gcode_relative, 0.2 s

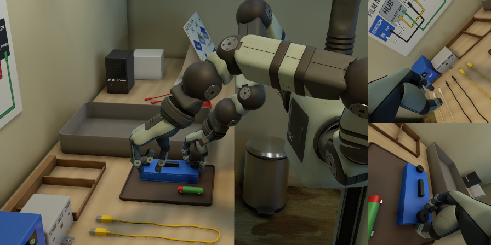R 384 -53 50, -1 0 -100, 66 -75 0, 34, tips 13 16 104, 20 63 105, 6 64 105, -8 34 55. L 499 270 221, 0 0 -100, -100 0 0, 11, tips 13 -23 104, 13 -56 105, 5 -37 62, -8 -34 56. Base. Camera 470 987 630, -5 -91 -40, -100 5 1

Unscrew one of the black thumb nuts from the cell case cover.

T1 G91 G1 X-0.3 Y-0.2 Z0.1 A0.0 B0.0 C0.0 S31.4
T1 M100 (middle) 0.0 -0.6 0.0
T2 G91 G1 X-0.6 Y-0.5 Z0.5 A0.0 B0.0 C0.0 S11.4
